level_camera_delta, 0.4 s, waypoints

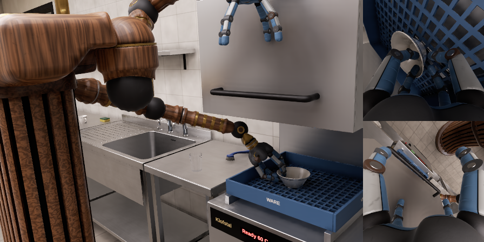R 213 -6 1090, 0 100 0, -67 0 74, 195, tips 0 -110 179, 109 0 179, 0 109 179, -109 0 179. L 415 626 1469, 61 78 -17, -72 45 -53, 39, tips 0 29 179, 29 0 179, 0 -29 179, -29 0 179. Camera 679, -2 22 97, 100 7 0

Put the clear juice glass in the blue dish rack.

R501500499500500500500 L491489503499500497507t500504500i504500500m500496500r496500500
